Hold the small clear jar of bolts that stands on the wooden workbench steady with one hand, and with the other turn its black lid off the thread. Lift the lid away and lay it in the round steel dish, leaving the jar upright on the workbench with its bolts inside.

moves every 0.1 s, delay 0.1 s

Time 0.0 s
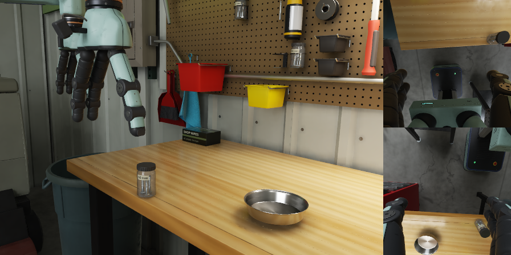C511 R465522394500600500433500574152t500408677i515590678m485590678e382450362 L415518500500600500567500426152t500592677i515409678m485409678e327456490

hold
R500500503500505500500t500504500i500497500m500497500 L501502499500501499500t500496500i500504500m500504500
R500502507500512500500t500507500i500493500m500493500 L502505497499503496500t500493500i500508500m500508500
R500503513500520500500t500510500i500490500m500490500 L503509495498505493500t500490500i500510500m500510500
R500504519500529500500t500510500i500490500m500490500 L504513493498507491500t500490500i500510500m500510500
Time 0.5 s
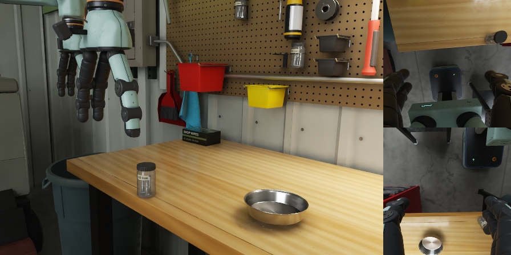C511 R465523396500600500442500581148t500414677i515585679m485585679e383450362 L416519499504600499565497424148t500586677i515416678m485416678e326456491

R500505521500534500500t500509500i500490500m500490500 L505515492498508490500t500491500i500510500m500510500
R500506522500534500500t500507499i500490499m500490499 L506515492498508489500t500493500i500510500m500510500
R500505521500534500500t500506499i500490499m500490499 L506515492498508489500t500494500i500511500m500511500
R500505521500534500500t500506500i500490500m500490500 L505515491498508489500t500494500i500511500m500511500
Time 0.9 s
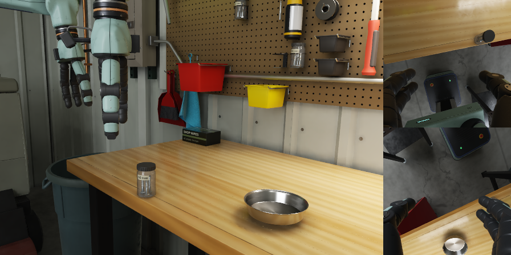C511 R465525405500600499487501599123t500425677i515571678m485571678e386450363 L419526496518598495555486417124t500575677i515428678m485428678e319454493

R500506521501534500500t500507500i500490500m500490500 L505515492498507488500t500493500i500511500m500511500
R500506521501534499500t500508500i500494500m500494500 L505515492498507488500t500493500i500504500m500504500
R500505521500534499500t500508500i500495500m500495500 L505515492499508488500t500492500i500504500m500504500
R500505522500534500500t500502500i500498500m500498500 L506515492500508488500t500492500i500503500m500503500
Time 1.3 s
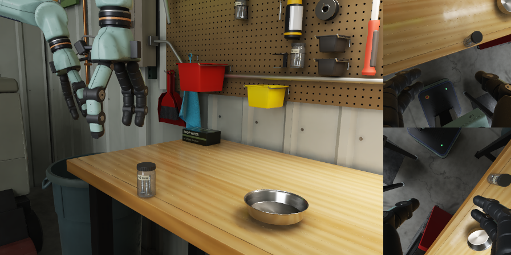C511 R465527414500600500538500593105t500434677i515561678m485561678e390451365 L422532492533594490542476412106t500567677i515439678m485439678e312452496

R500506522501535500500t500508501i500489500m500489500 L506516492500508488500t500497500i500506500m500506500
R500506521501535500500t500499500i500499500m500499500 L506517492500507488500t500503500i500500499m500500499
R500506521500535500500t500502500 L506516492500507488500t500501500i500501500m500501500
R500506522500535500500t500501499 L506516493500507488500t500498500
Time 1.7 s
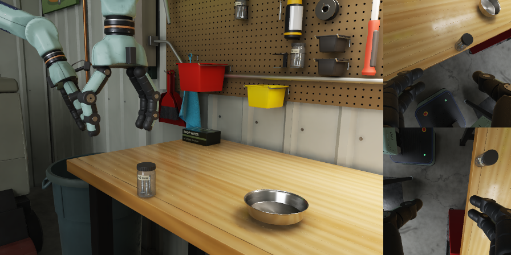C511 R465530423500600500579500562095t500438677i515556678m485556678e395452368 L425539488547587486527471408099t500564677i515442678m485442678e308452498

R500506522500535500500 L506517493501507487500t500486499i500510500m500510500
R500506521501535500500 L506517492501507487500t500498499i500499500m500499500
R500506521501535500500 L506517492502507488500t500500499i500498500m500498500
R500507521500535500500 L507517492502507488500t500504500
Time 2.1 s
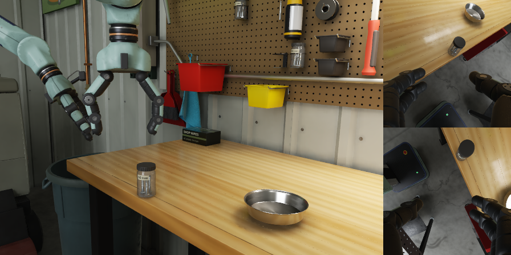C511 R465532432499600500599501514096t500440676i515559678m485559678e400454372 L428546485560578482512469406089t500557676i515445678m485445678e306452502

R501507522500535499500 L507517492502506487500
R501507522500535499500 L507517493502506487500
R500506521500535500500 L506517493502506487500
R500507521501536500500 L507518493502505487500
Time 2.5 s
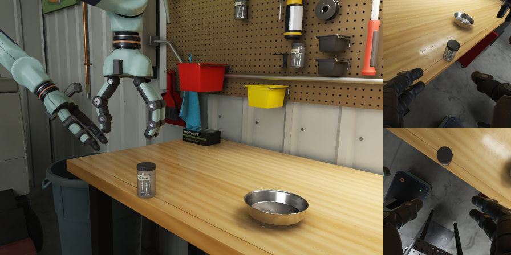C511 R465535442500600499593500462096t500440676i515559678m485559678e405455376 L431553481571567479498472404095t500560677i515442678m485442678e309456509

R500508522501536500500 L507518493503505487500
R500508522500536500500 L508518492503505486500
R500508521500536500500e511506512 L508518492503505486500
R500509522500537500500e510506511 L508518493503505487500
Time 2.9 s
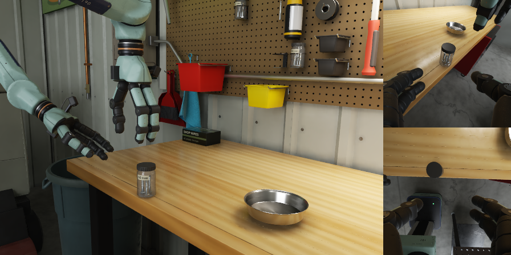C511 R465539451499600499560500420096t500440676i515559678m485559678e409457382 L435560478581553476486478403095t500560677i515442678m485442678e316463519

R500510521500537499500 L508518493504504486500
R500510521500537499500 L509519493504504486500
R500511521501537500500 L509519494504504486500
R500512520501537500500 L509518495504503486500
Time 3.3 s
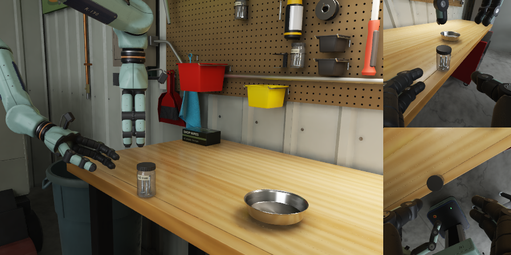C511 R465542459500600499516499401096t500440676i515559678m485559678e413460388 L438567476588540474477487404095t500560677i515442678m485442678e326474527

R500514517500536500500 L508518495504502486500e529534512
R500513513500529500500 L507515496503502489500
R501511507500521500500 L506511497502501492500
R500506502500512499500 L503506499501500495500
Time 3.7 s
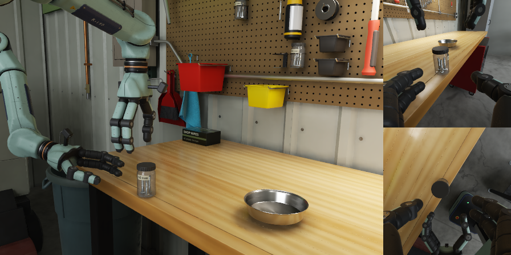C511 R465549467499600500462499407096t500440676i515559678m485559678e416462395 L443574473593523472471498404095t500560677i515442678m485442678e338488533

R499503500501505499500
R499500500 L500500500
hold
Rt500502500i500499500m500499500 Lt500498500i500501500m500501500
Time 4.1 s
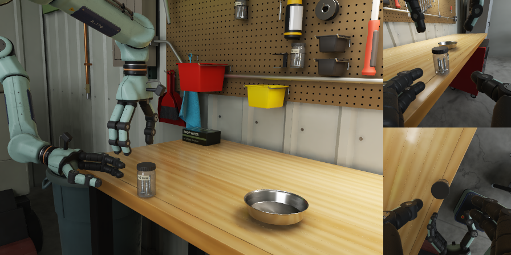C511 R465550467500600500455500411096t500440676i515559678m485559678e416462395 L443575473594521472471500404095t500560677i515442678m485442678e340492534

R503502501t500506500i500495500m500495500 L505500500t500494500i500504500m500504500
R506504502 L511501500i500505500m500505500
R510508504i500495500m500495500 L519502501i500505500m500505500
R512512506t500503500i500495500m500495500 L526503501t500496500i500505500m500505500
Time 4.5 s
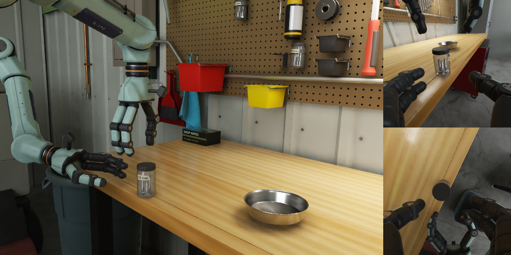C511 R467551468500600500455500410087t500445676i515555678m485555678e417462396 L446575473594521472471500404086t500555677i515446678m485446678e341492534

R510516505t500504500i500495500m500495500 L530503499t500496500i500505500m500505500
R508518504t500505500i500495500m500495500 L531504497t500495500i500505500m500505500
R505518502500500500500t500505500i500495500m500495500 L529505495501500500500t500495500i500505500m500505500
R503517501t500505500i500495500m500495500e509506502 L526505494t500495500i500505500m500505500
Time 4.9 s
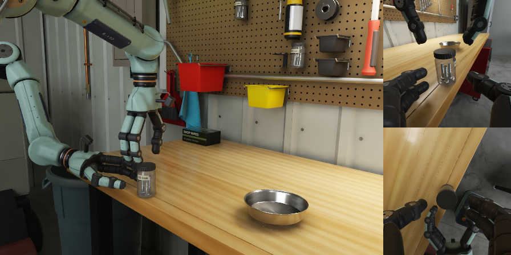C511 R471558470500600500455500410077t500449676i515549678m485549678e420465399 L459577473594521472471500404076t500550677i515451678m485451678e347497531

R501514500t500505500i500495500m500495500 L521504494t500495500i500505500m500505500
R500511500t500505500i500495500m500495500 L516503495t500495500i500505500m500505500
R499508500t500505500i500495500m500495500 L510502497t500495500i500505500m500505500
R499505501t500505500i500495500m500495500 L507501498t500495500i500505500m500505500
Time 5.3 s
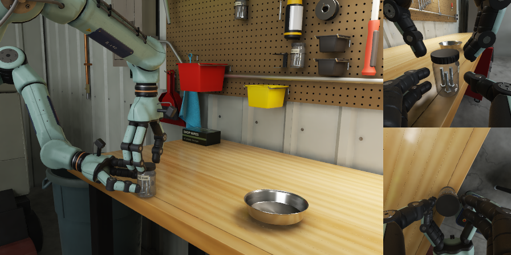C511 R471564470500600500456500410066t500455676i515544678m485544678e423467400 L468579470594521472471500404064t500544677i515457678m485457678e353500528

R500502500t500505500i500495500m500495500 Lt500495500i500505500m500505500
Rt500504500i500495500m500495500 Lt500495500i500505500m500505500
R500500500t500504500i500495500m500495500 Lt500495500i500505500m500505500
Rt500504500i500495500m500495500 L500500500t500495500i500505500m500505500
